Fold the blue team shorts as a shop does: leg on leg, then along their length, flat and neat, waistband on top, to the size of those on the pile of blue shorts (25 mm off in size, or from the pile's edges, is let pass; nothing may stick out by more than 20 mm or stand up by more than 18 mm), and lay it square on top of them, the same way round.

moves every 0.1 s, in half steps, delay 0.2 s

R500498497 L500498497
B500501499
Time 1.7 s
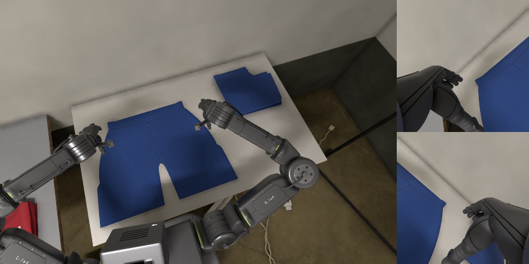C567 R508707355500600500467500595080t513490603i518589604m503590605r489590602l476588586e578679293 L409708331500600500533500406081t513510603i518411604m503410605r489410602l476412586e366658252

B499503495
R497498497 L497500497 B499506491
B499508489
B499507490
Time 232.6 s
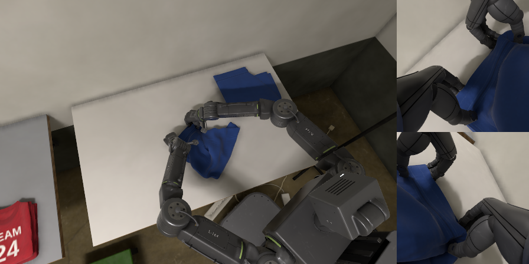C567 R494768374505600498407505535023t512510605i518544606m503546605r489544603l476575592e588711360 L474768350502600498549497413023t512489605i518452606m503456606r489454602l477424592e482694261

Ri500496499m500495500 Lt501496499m500501499r500505500
Rt501522497i499492497m500496498l501498500 Lt502478496i499509496m501505497l500501500
Rt504539488i498484492m501492495l501497501 L499504499t504461488i498516492m501509495l500502501
Rt506551477i496477486m502489492l500497501 L499504499t506452479i498521488m501512493l500503501
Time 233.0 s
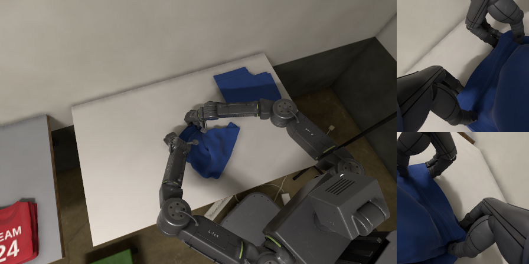C567 R494768374505600498407505535017t512509605i518539604m503540606r489539602l476575592e588711360 L474768350502600498549498413017t512490605i518459605m503461605r489460602l477424591e482694261

Ri497479486m502488493l500497501 Lt505461480i498519488m501511493
Rt506541478l500499500 L499506499t505462479i497521487
R501506499 Lt505462479i497522486
Rt506541477 Lt505461478
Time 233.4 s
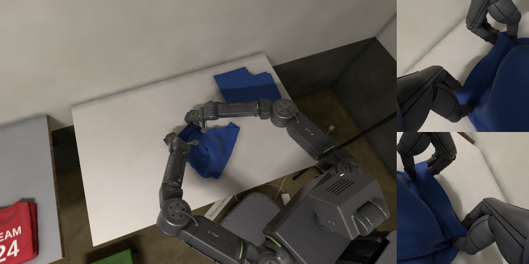C567 R494768374505600498407505535002t513523603i517536603m503537604r489539602l477572592e588711360 L474768350502600498549498413000t513476603i517463603m504463604r489462602l476427592e482694260

Rt506541477 Lt505460477
Rl500499500
hold
Rt506541476 Lt505460477
Ri496477485l500499500
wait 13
R501508499
hold
hold
R500504500 L499502499
R500500500501500501500 L499498499501498501500
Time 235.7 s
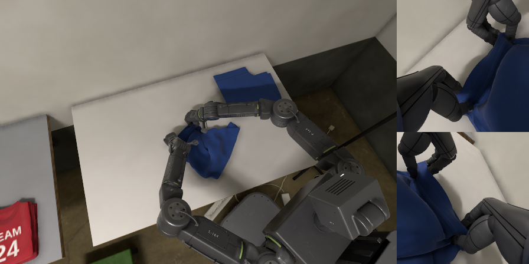C567 R494768374505600498406505535001t513524603i518538604m503538605r489539602l477570592e588711360 L474768350502600498549498413000t513475603i517463604m504463605r489462602l476427593e482694260

R501492499 L499490499
R501484499501500504500 L500482497503500503500
R503474497503500506500t506541476 L500472497506500503500
R504466499504500507500 L502466496506500503500
R504462499504498507500 L502462496506500503500
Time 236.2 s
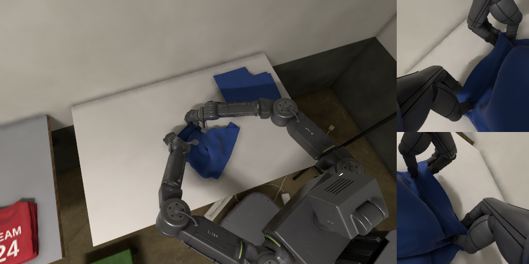C567 R494767374504600498406504535001t513524603i518538604m503538605r489539602l477570592e589710361 L474766350501600499550499413000t513475603i517462604m504463605r490462602l476427593e482693260

R503462500504498507500 L499462496504500504500
R503466500503500506500 L499466496506500503500
R503472500501500504500 L500472497506500503500
R503478500501500504500 L500480497
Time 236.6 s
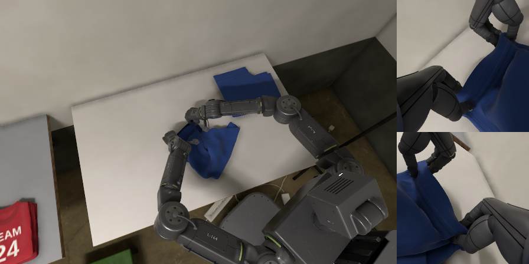C567 R494761374500600501406499535001t513525603i518538604m503538605r489538602l477570592e591708363 L474760349499600502550503413000t514475603i517462604m504463605r490462602l476427593e481690257

R504486499 L500486497
R504492499
hold
hold
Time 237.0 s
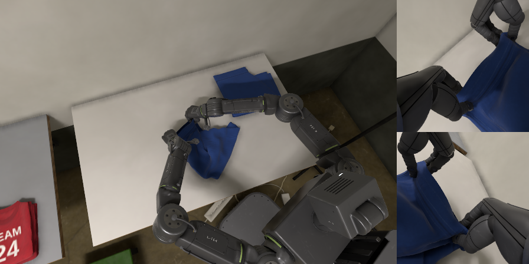C567 R494756374497600501406496534001t513525603i518539604m503538605r489538602l477570592e593706364 L473756349497600505550505413000t514474603i517462604m504463605r490462602l476427593e481688255

hold
R503496500 L501496499
R503492500 L503492497501500501500e503492503
R504486499501500501500 L503486497
R503478497501502504500 L503480497503498503500
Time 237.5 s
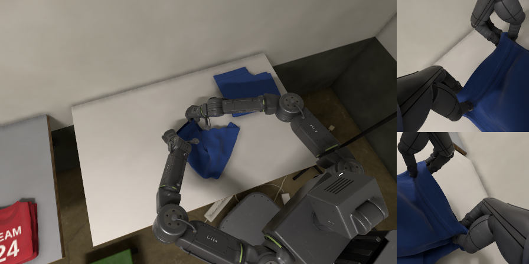C567 R494756375497600501406496535001t513525603i518539604m503538605r489538602l477570592e593706364 L473756349497600505550505413000t514474603i517462604m504463605r490462602l476427593e481688255

R504470496503502506500 L503470497506498503500
R504464496502502509500 L506462497507498505500
R506456495504502510500e512478508 L507456496507498505500
R506446495504502510500 L507448496507498505500
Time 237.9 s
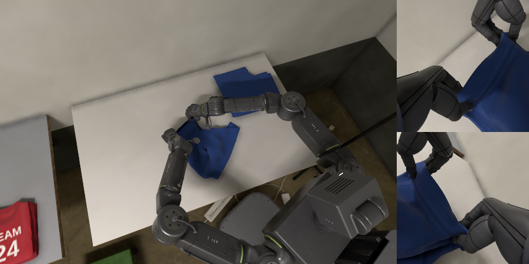C567 R494752374494600502407494535001t513525603i518539604m503538605r489538602l477570592e594704364 L474752349496600507550508414000t514474603i518462604m504463605r490462602l476427593e481686254

R507438493505502512500 L509440495510498505500
R509434492505502512500 L510434493511498506500
R510428491505504514500 L512428492512498508500
R512424489506504516500 L513426491514498509500e504470478
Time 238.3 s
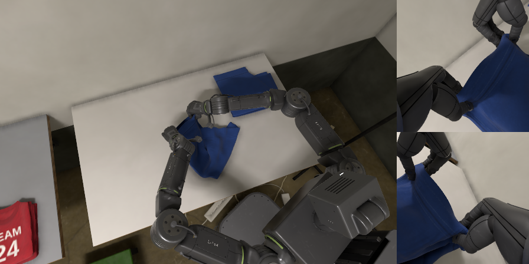C567 R495741374487599506408485536001t513525603i518539604m503538605r489538602l477570592e598699366 L475741349492599513551515415000t514474603i518462604m504463605r490462602l476427593e480681250

R515424489508504517500e525472507 L515424489514496509500e505468476
R515424487508504517500e527472506 L516424488517496509500e505470476
R518424487506504519500e528476507 L518424487517496509500
R518426484506502519500e527476506 L518424484518498511500
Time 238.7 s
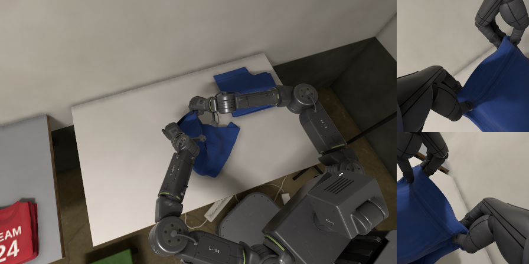C567 R497728372477597511411474538001t513525603i518539604m503539605r489538602l477570592e603694368 L477728347486597521552525418000t514474603i518462604m504463605r490462602l476427593e481675245

R521426484509502519500e527480506 L519426483516498512500
R521426481509502519500e525482504 L521428481516496512500
R522426483509504519500e525484504 L521428481518496511500
R521428484509504519500e524482503 L521426484518496511500
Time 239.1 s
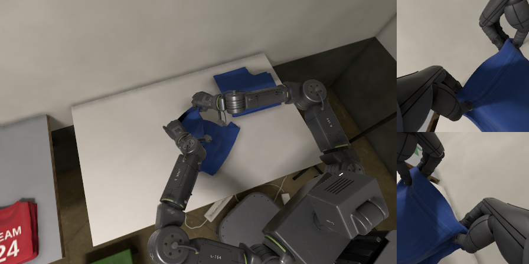C567 R499716370467593515415464538001t513525603i518539605m503539606r489538602l477570592e607691369 L479716345480593530551536422000t514474603i518462604m504463605r490462602l476427593e481672241

R519428485509504519500 L519428483519498512500
R518426484509502519500 L518428484518498514500
R518426484509502519500 L518426484516498512500
R521426484509502519500 L518426484516496512500t505461477
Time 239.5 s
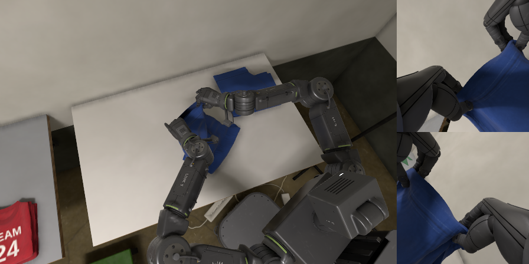C567 R502703367457588521421452538001t513526603i518539605m503539606r489538602l477570592e612687369 L482703343472587540549549428000t514474603i518462604m503463605r490462602l476427593e482668236

R518426484509504519500 L521426484518496511500e511478485
R519424485509504519500 L519426485518496511500
R516426485508502517500e510476496 L518424484515498511500
R516424485508502517500 L516424485515498511500
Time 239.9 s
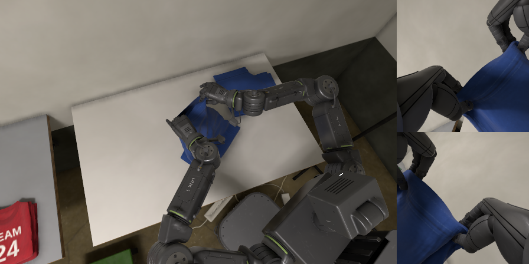C567 R505689365447581527428441536001t513526603i518540605m503539606r489538602l477570592e615685369 L485689340465580548547559435000t514473603i518461604m503462605r490462602l476427593e483665233

R513424488509502516500 L513426488515498511500
R512426489509502516500 L510426491515498511500
R509426492508502515500 L509426492512498511500
R507428493506502513500 L507428493511498509500e514480495
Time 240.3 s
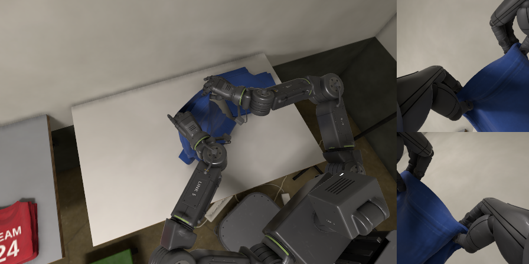C567 R507676363440573531435432534001t513526603i518540605m503539606r489538602l477570592e617680369 L487676338459573555543568441000t514473603i518461604m503462605r490462602l476427593e485661230

R507434493506502513500 L509434495511498509500e516480497
R506440495505502512500e500478492 L509442495510498508500e513482496
R504448496507502510500 L506450495510498508500e510488499
R504456496505502509500 L504456496508498506500e507490499
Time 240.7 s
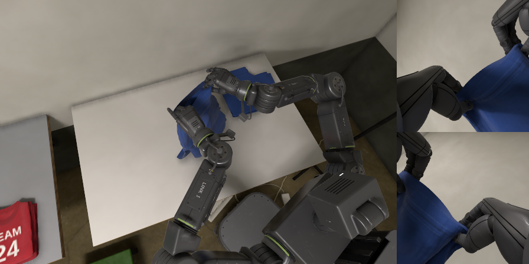C567 R508663362434567535441426531001t513526603i518540605m503540606r489538602l477570592e617677368 L488663338455567559540574446000t514473603i518461605m503462605r490462602l476427593e488658229

R504464496 L503464497507500505500
R503472497503500506500 L503470497506500503500
R501480499 L503478497
R503486497 L503486497
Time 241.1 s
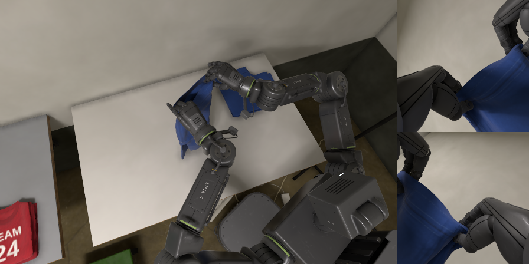C567 R508656362432563537445422530001t513526603i518540605m503540606r489538602l477570592e617674366 L489656337452563562538578450000t514473603i518461605m503462605r490462602l476427593e489656229

L501492499501500501500
hold
hold
hold
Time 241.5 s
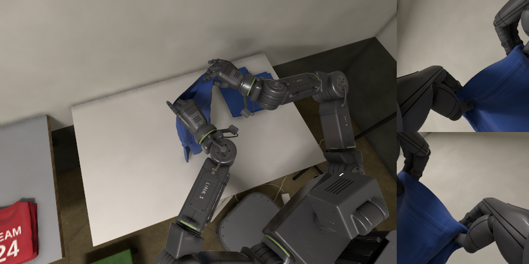C567 R508653362431562537446421529001t513526603i518540605m503540606r489538602l477570592e617673366 L489654337452562562537579451000t514473603i518461605m503462605r490462602l476427593e490655228

hold
hold
L503498497
hold
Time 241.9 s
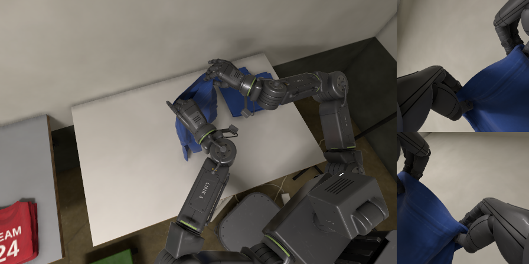C567 R508653362431562537446421529001t513526603i518540605m503540606r489538602l477570592e617673366 L489654338452561562537579451000t514473603i518461605m503462605r490462602l476427593e490655229

hold
hold
hold
hold
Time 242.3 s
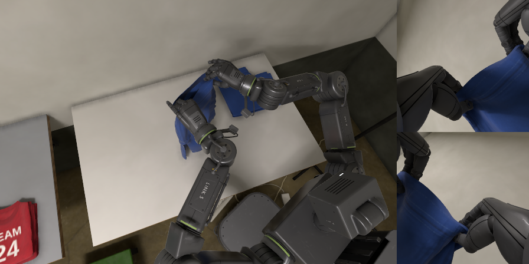C567 R508654362431562537446421529001t513526603i518540605m503540606r489538602l477570592e617673366 L489654337452561562537579451000t514473603i518461605m503462605r490462602l476427593e490655228

hold
hold
hold
hold
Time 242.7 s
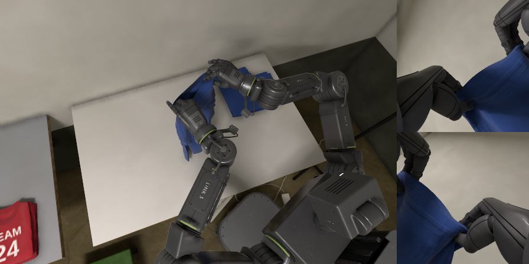C567 R508654362431562537446421529001t513526603i518540605m503540606r489538602l477570592e617673366 L489654337452561562537579451000t514473603i518461605m503462605r490462602l476427593e490655228

hold
hold
hold
hold
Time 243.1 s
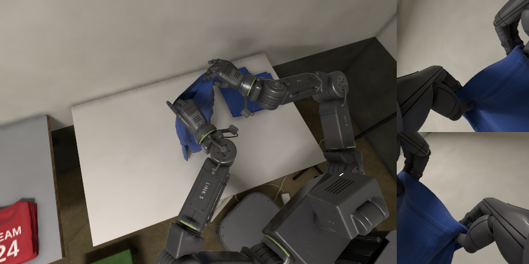C567 R508654362431562537446421529001t513526603i518540605m503540606r489538602l477570592e617673366 L489654337452561562537579451000t514473603i518461605m503462605r490462602l476427593e490655228

hold
hold
hold
hold
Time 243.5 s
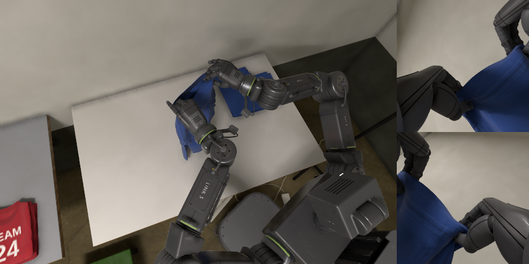C567 R508654362431562537446421529001t513527603i518540605m503540606r489538602l477570592e617673366 L489654337452561562537579451000t514473603i518461605m503462605r490462602l476427593e490655228

hold
hold
hold
hold
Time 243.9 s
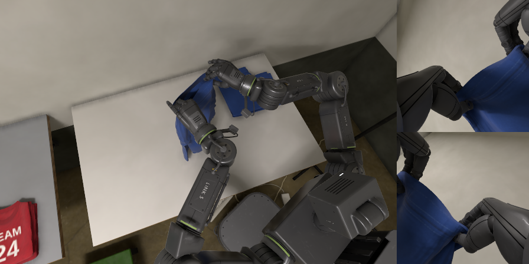C567 R508654362431562537446421529001t513527603i518540605m503540606r489538602l477570592e617673366 L489654337452561562537579451000t514473603i518461605m503462605r490462602l476427593e490655228

hold
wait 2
R501496499
R501488499e497490500 L503488497e501488501
R503472497e499474501 L503472497e501472501
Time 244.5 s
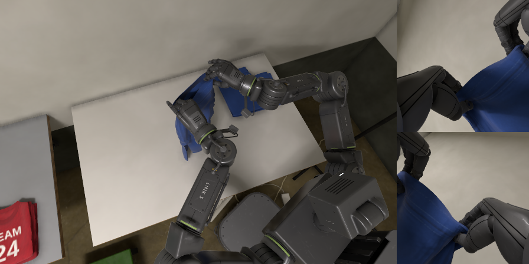C567 R508654362431562537446421529001t513527603i518540605m503540606r489538602l477570592e617673366 L489654337452561562537579451000t514473603i518461605m503462605r490462602l476427593e490655228

R503452497e497458500 L503454497e500456503
R503440497e497448500 L503440497e500450503
R503436497e496444498 L503436497e501448504
R503442497e499448499 L501442499e500448503
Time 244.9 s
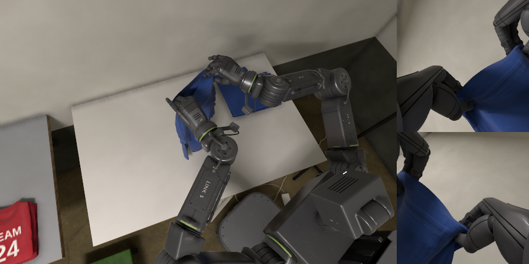C567 R508648362431562537446421529001t513527603i518540605m503540606r489538602l477570592e617669366 L489648337452561562537579451000t514473603i518461605m503462605r490462602l476427593e490651228

R503448497e499450501 L501448499e500450503
R503458500e500456503 L501460499e497454503
R503474500e500472503 L503476497e497470503
hold
